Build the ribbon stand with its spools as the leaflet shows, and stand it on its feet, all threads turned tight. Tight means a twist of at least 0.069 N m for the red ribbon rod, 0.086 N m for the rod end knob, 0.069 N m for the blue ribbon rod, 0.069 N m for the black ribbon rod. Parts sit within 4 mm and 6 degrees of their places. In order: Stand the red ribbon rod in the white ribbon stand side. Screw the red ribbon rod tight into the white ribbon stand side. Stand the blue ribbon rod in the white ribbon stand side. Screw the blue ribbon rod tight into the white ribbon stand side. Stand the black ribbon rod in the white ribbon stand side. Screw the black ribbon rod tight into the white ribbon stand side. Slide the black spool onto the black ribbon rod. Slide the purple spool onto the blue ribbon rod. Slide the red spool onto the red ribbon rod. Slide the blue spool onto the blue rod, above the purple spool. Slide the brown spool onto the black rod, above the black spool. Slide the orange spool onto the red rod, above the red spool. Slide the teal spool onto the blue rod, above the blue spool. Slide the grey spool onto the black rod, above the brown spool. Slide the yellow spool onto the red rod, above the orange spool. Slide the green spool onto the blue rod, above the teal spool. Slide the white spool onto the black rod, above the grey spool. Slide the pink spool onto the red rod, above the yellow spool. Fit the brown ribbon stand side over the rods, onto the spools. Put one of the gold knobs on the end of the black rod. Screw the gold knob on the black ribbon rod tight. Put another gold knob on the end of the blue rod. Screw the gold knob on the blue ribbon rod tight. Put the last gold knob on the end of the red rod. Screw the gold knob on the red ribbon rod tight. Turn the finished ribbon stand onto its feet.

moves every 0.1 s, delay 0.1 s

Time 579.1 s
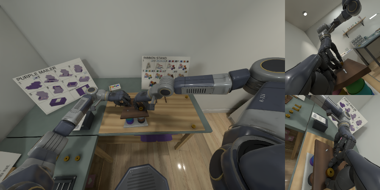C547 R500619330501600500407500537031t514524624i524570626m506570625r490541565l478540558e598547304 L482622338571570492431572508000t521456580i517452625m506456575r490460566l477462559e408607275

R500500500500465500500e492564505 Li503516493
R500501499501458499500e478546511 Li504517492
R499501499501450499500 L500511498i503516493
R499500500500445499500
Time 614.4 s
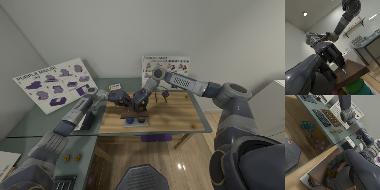C547 R500620330501600500405501468018t514529624i524561626m506562625r490541562l479540556e593571309 L482622338571570492431572509000t521456580i517451625m506456575r490460566l477462559e408607275

R500500500500539501500t503514496i499492497l500500498 L501512500
R500500500500535501500r500501497l500500498 Li503514494
R500500499500534500500l500501498e502486499 Li502513495
R500500499500535500500r500501498l500501498
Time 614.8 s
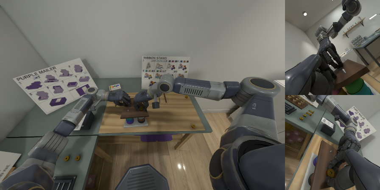C547 R500620330500600500405500530017t514530624i524561626m506562625r490541559l479540554e600560304 L482623338571570492431572509000t521456580i517451625m506456575r490460566l477462559e408607275

R500501499500536500500 Li503515494
R500500500500537500500m500494498r500501498l500501499
R499500500501541499500
R499500500501545499500
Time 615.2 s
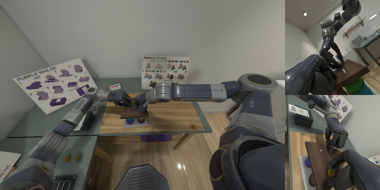C547 R500620330500600499434500575017t514530624i524561626m506562625r490542557l478541552e596559307 L482623338571570492431572509000t521456580i517451625m506456575r490460566l477462559e408607275

R499500500501545500500e456506524 Li503514494
R499500500500542500500
R500500500500540499500t505513497r499501499 Li503515494
R500500500500539499500e454503513
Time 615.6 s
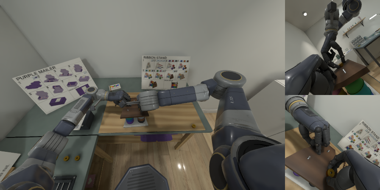C547 R500619330499600500493500600017t513530624i524561625m506562626r490542556l478541551e580562317 L482622338571570492431572509000t521456580i517451625m506456575r490460566l477462559e408607275

R500500500500539499500e456484511
R500500500500539499500e457470507 Li503514494
R501500499500539499500t504511497i498494499m499492497e461467503
R501500499500538499500t505512496i498494498m499491496e465469499 Li503513495
